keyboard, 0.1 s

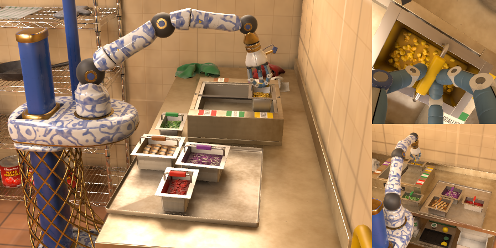R 303 614 1819, 27 96 1, -11 5 -99, 8, tips 0 -18 146, 6 7 142, -6 7 142. Base. Camera 814, 0 40 92, 100 1 0

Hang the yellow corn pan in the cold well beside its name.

> d2 f14 x8
